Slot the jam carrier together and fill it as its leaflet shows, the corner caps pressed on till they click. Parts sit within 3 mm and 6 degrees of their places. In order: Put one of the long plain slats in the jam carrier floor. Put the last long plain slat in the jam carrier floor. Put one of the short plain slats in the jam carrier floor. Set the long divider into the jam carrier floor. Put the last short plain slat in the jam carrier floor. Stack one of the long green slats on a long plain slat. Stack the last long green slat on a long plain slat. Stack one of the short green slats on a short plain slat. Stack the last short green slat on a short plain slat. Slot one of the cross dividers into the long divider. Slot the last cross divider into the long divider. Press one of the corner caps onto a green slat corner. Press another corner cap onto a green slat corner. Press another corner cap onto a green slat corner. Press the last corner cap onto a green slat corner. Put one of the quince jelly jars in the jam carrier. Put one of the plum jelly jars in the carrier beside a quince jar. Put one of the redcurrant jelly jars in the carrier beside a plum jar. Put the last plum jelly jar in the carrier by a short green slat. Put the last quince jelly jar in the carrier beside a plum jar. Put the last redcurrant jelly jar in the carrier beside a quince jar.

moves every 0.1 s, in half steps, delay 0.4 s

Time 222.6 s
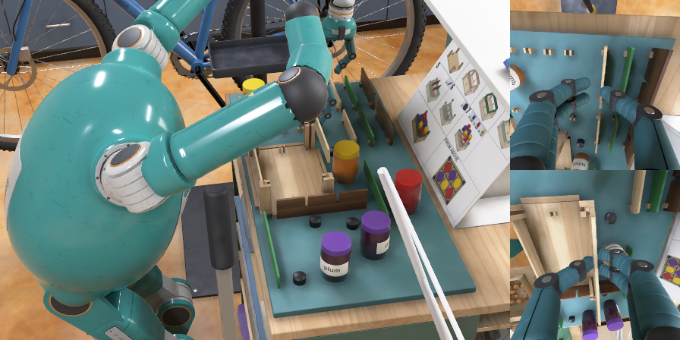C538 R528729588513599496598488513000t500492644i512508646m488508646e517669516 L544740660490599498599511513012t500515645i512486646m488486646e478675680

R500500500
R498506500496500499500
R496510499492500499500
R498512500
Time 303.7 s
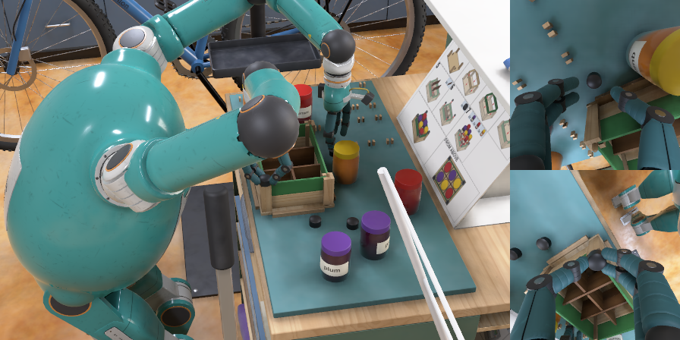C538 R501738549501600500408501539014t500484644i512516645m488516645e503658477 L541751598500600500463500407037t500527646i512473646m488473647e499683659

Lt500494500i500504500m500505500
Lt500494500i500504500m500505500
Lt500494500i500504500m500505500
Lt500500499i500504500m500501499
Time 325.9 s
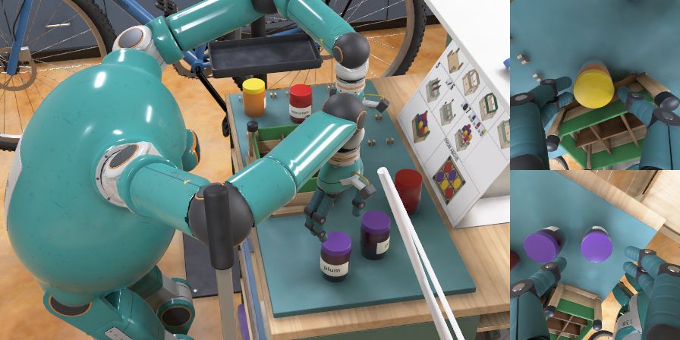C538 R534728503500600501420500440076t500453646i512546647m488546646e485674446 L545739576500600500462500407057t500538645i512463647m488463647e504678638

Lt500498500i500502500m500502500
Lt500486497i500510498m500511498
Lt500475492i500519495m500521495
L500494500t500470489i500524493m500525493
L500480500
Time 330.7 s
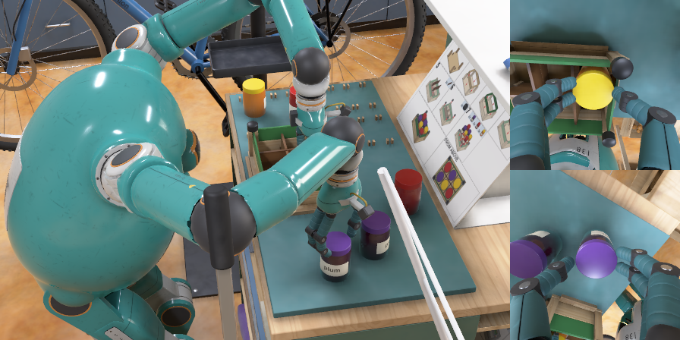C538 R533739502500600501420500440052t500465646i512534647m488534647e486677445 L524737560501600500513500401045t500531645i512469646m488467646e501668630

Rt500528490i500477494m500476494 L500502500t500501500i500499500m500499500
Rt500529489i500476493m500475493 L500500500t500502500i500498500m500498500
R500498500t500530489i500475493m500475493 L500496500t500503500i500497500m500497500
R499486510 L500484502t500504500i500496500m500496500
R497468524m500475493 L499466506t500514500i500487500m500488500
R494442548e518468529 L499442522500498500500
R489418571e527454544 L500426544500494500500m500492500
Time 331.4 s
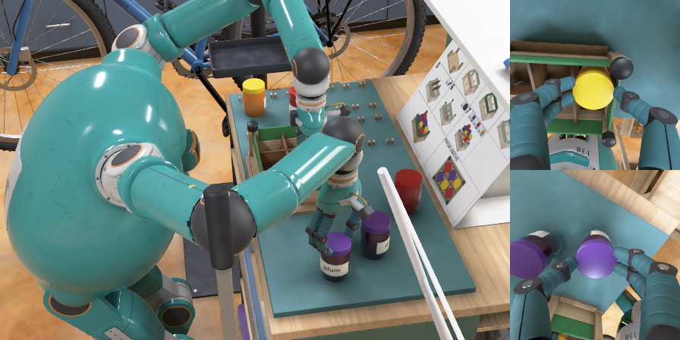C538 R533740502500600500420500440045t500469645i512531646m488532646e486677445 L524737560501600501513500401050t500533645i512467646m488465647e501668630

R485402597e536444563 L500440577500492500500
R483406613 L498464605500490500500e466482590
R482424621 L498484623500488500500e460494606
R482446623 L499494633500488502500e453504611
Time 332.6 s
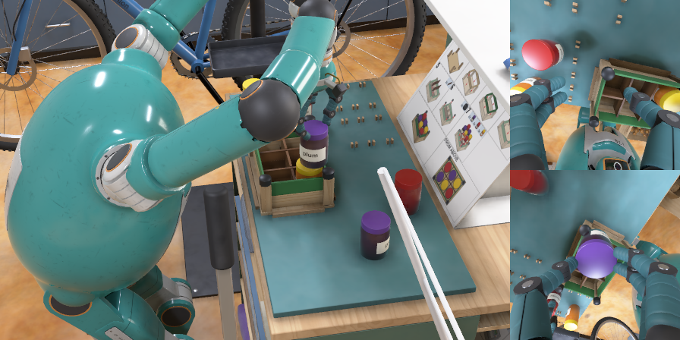C538 R524710561500600500420500440045t500469645i512531646m488532646e505654491 L523721616501600500532499405076t500547645i512454646m488454647e476666677

R498510512 L500514516
L499506504
hold
R500498500
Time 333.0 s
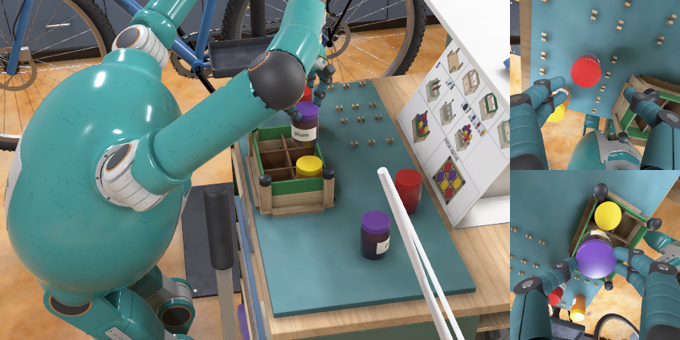C538 R522713576500600500420500440045t500469645i512531646m488532646e507653504 L523727635501600499538499407076t500547645i512454646m488454647e468671686

R500500502
R500504502
R498510500
R498518500
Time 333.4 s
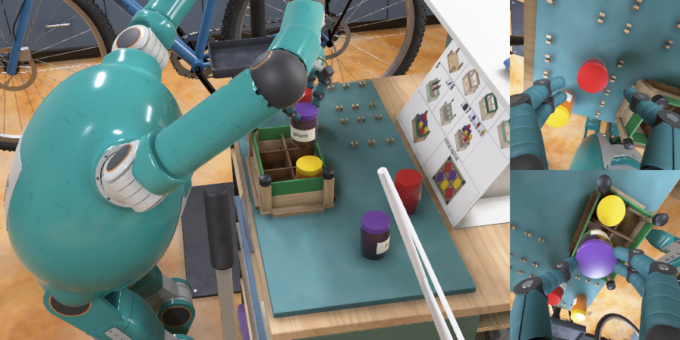C538 R522714577500600501420500440045t500469645i512531646m488532646e507654504 L523728636501600500539500408076t500547645i512454646m488454647e467672687

R500524500
R500526500
R500522500
R500518500
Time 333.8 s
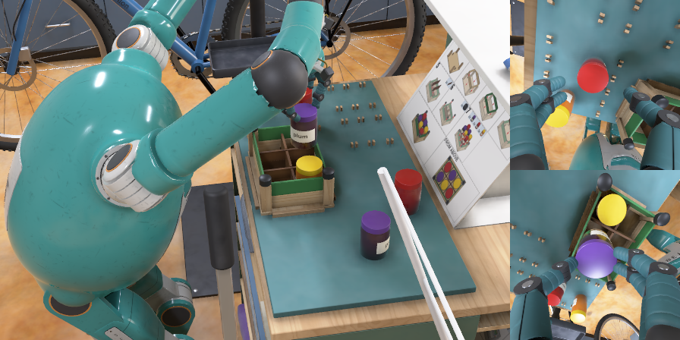C538 R522716577500600501420500440045t500469645i512531646m488532646e508654504 L523728637501600500539500408076t500547645i512454646m488454647e467672687

R500520500
R500520500
R500518500
R500510500
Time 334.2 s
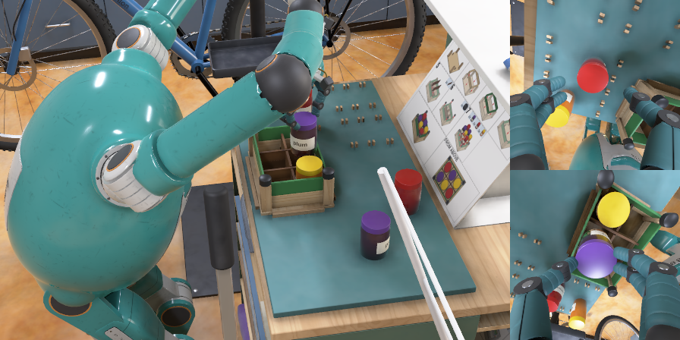C538 R522721577500600501420500440045t500469645i512531646m488532646e509656504 L523728636501600500539500408076t500547645i512454646m488454647e467672687

hold
hold
R498508500 L500516502t500495500i500505500m500504500
R496522499 L501534504t500494500m500505500
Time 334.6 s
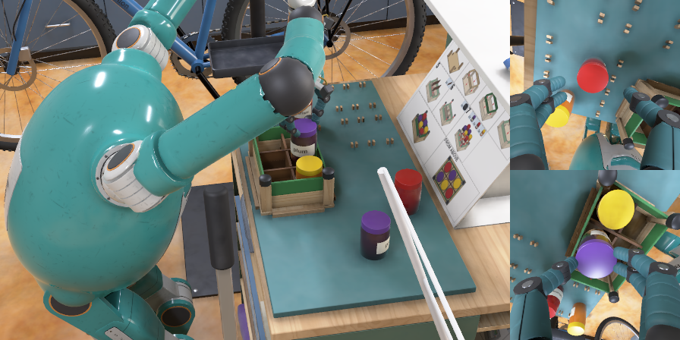C538 R522726577500600500420500440045t500469645i512531646m488532646e510658504 L523728636501600500539500408076t500547645i512454646m488454647e467672687

R498532500 L501542504498500502500i500505500
R500534500 L500542502t500495500i500505500m500505500
R500534500 L500534500500500500500t500495500i500505500m500505500
R500530500 L500522500t500495500i500505500m500505500
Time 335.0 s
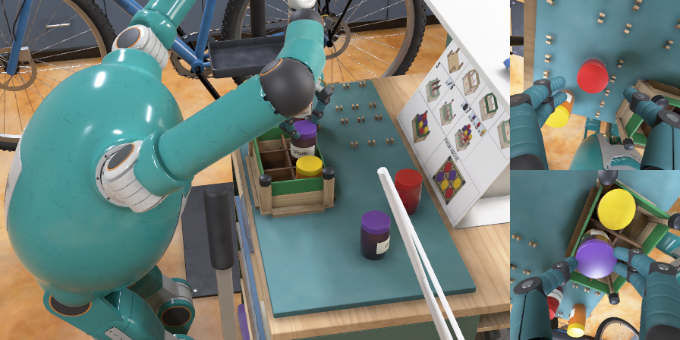C538 R522727577500600500420500440045t500469645i512531646m488532646e511659504 L523731637501600500539500408073t500545645i512455646m488455647e468673687

R500522500 L498510500t500495500i500505500m500505500
R500516500 Lt500495500i500505500m500505500
R498508500 L500500500t500495500i500505500m500505500
Lt500496500i500505500m500505500
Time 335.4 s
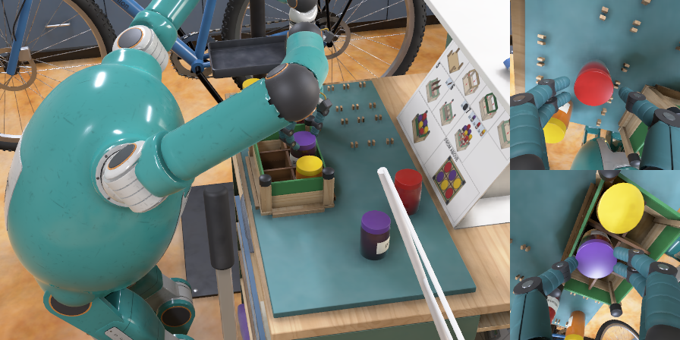C538 R522735577500600500420500440045t500469645i512531646m488532646e513661505 L523739637500600500539500408061t500539645i512461646m488461647e469675688

Lt500496500i500505500m500505500
Lt500499500i500501500m500501500
Rt500523493i500481495m500481495 Lt500488497i500508498m500509498
Rt500508498i500493499m500493499 Lt500477493i500517496m500518496
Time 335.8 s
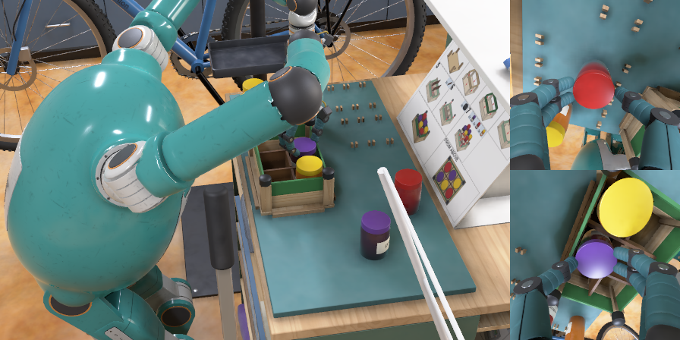C538 R522737577500600501420500440045t500469645i512531646m488532646e513662505 L523739637500600500539499408050t500533645i512467647m488466647e469676688

Rt500499500i500501500m500501500 Lt500470489i500523493m500524493
R500500500t500498500i500502500m500502500 Li500523494
R500496500t500497500i500504500m500504500 L500498500t500470489i500524493m500525493
R498486500t500497500i500504500m500504500e492488501 L500486500
R500472498t500487500i500512500m500512500 L500470498e497486496
R506458487t500487500i500512500 L500442488500496500500e497474490
R514456474m500509500 L499418474500492500500e502468482
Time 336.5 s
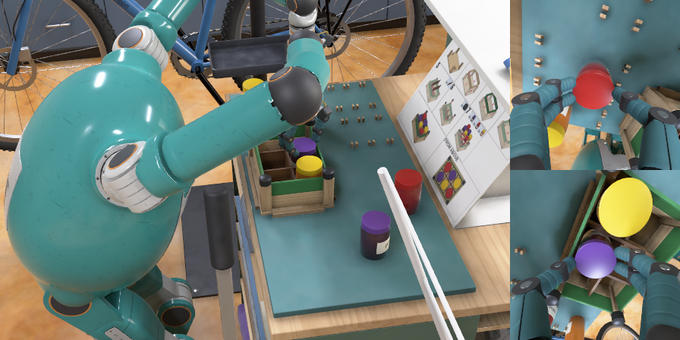C538 R522737577500600500420500440051t500466645i512534646m488534646e513662505 L523740637500600500539500408045t500531645i512469646m488468646e469676688

R527472449 L497408447500486500500e516462468
R540490427 L494406423500480500500e526454453
R551498406 L492420404500476500500e534452442
R557502392 L491442396500476500500e537456434
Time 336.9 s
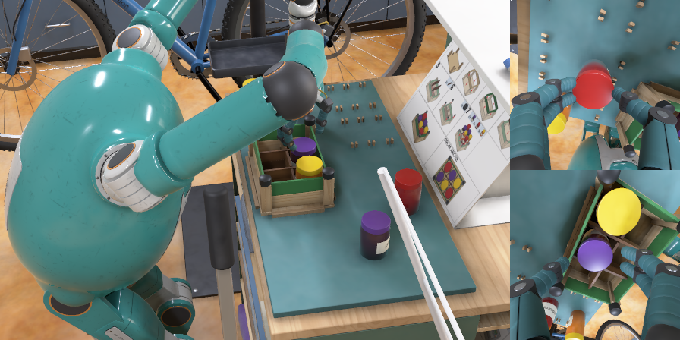C538 R523730575500600500420500440074t500454645i512545647m488545647e511659502 L523728635500600499541499409045t500531645i512469646m488468646e469671686

R559500387 L492466394500474500500e537460430
R562502385 L489488396500474502500e537468430
R561500387 L491502412500478502500e532478440
R559500391 L495510433500482500500e524488453
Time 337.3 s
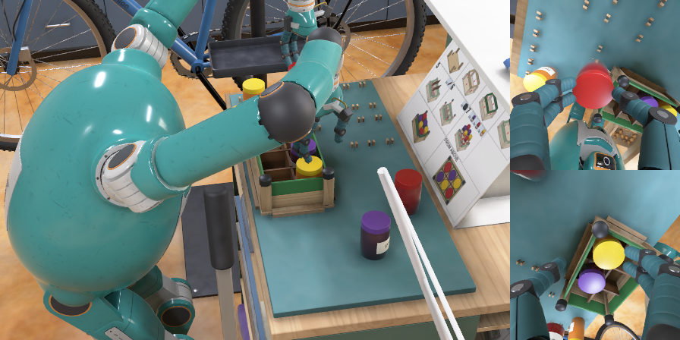C538 R533728556500600501420500440077t500452645i512546646m488546646e509661485 L521711615501600499556499417045t500531645i512469646m488468646e475661674

R553500402 L497516459498488500500e514494472
R543500417 L498516482498494500500e508502489
R532498444 L499510496e504504499
R519500466 Le502502500
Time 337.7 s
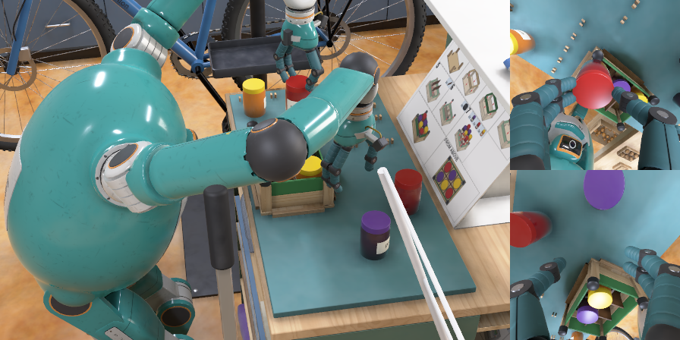C538 R547728531500600501420500440077t500452645i512546646m488546646e504667469 L520711596500600500569500428045t500531645i512469646m488468646e482656660

R508500485
hold
R500500500
hold
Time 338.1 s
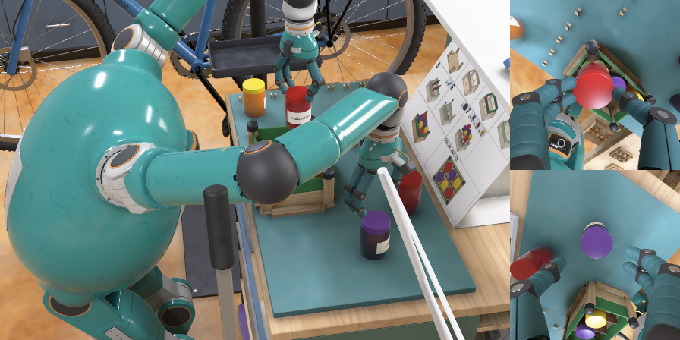C538 R554728517500600501420500440077t500452645i512546646m488546646e502669463 L519714593500600499571499430045t500531645i512469646m488468646e484656659

hold
L500504500
L500514500
L500522500
L500526500
L500524500
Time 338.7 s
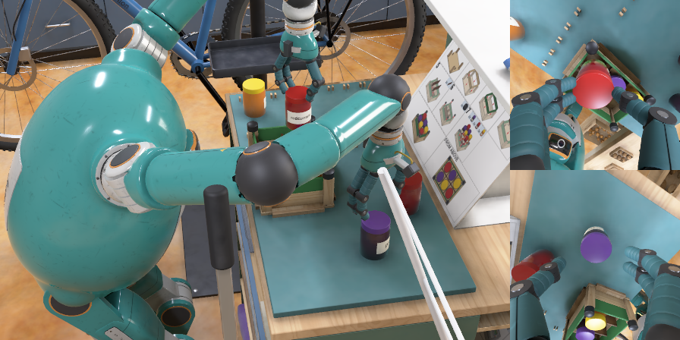C538 R554728517500600501420500440077t500452645i512546646m488546646e502669463 L519714593500600499571499430045t500531645i512469646m488468646e484656659

L500520500
L498518500
L498520500
L500520500
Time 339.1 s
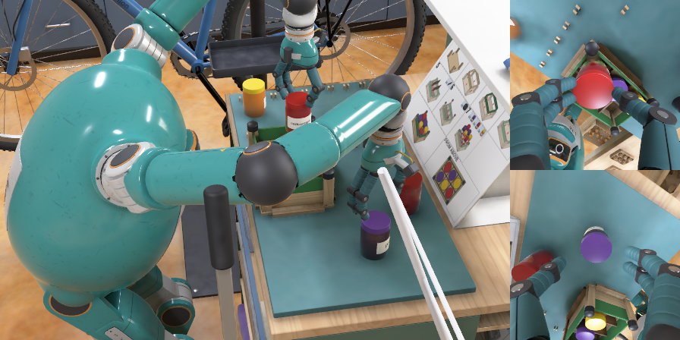C538 R554728517500600501420500440077t500452645i512546646m488546646e502669463 L520719593500600499571499430045t500531645i512469646m488468646e485658660

L500518500
L500510500
L500502500
hold
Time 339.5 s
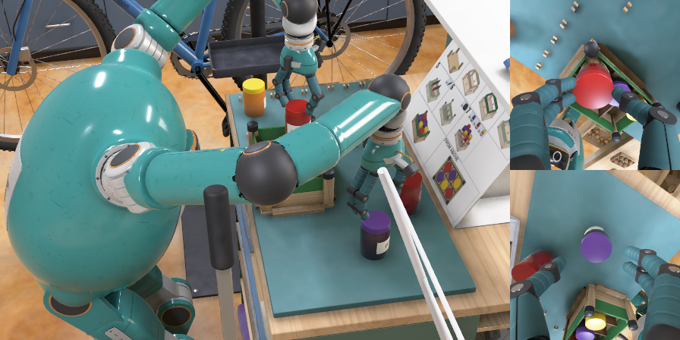C538 R554728517500600501420500440077t500452645i512546646m488546646e502669463 L519724593500600499571499430045t500531645i512469646m488468646e486660660

hold
R500516500t500506500i500495500m500495500 L500508500
R500534500 L498520500
R500542498i500495500m500495500 L500530500
R500542498t500505500i500495500m500495500 L500534500e506506497
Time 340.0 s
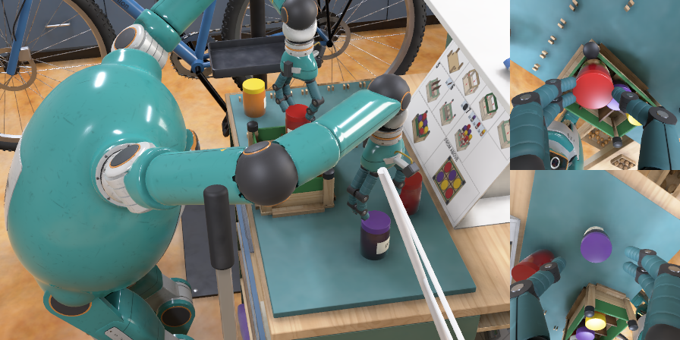C538 R554728517500600501420500440077t500452645i512546646m488546646e502669463 L519726593500600499571499430045t500531645i512469646m488468646e486661660

R500534500t500505500i500495500m500495500 L498534500
R500522500t500505500i500495500m500495500 L500530500500500500500
Rt500505500i500495500m500495500 L500524502
R500502500t500505500i500495500m500495500 L500516500
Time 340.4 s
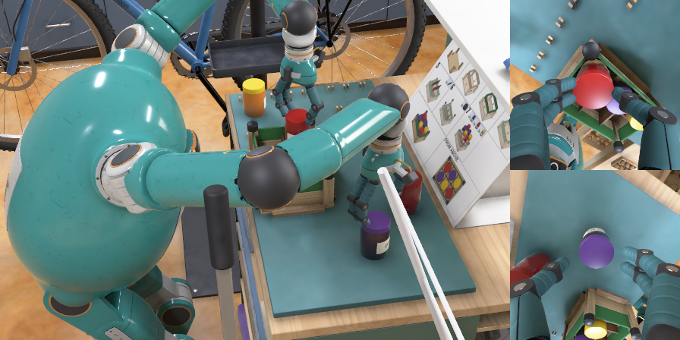C538 R554735517500600500420500440067t500458645i512542646m488542646e503672462 L520731593500600499571499430045t500531645i512469646m488468646e488663660

Rt500505500i500495500m500495500
Rt500505500i500495500m500495500
Rt500505500i500495500m500500501 L500502500
Rt500504499i500497499m500496499
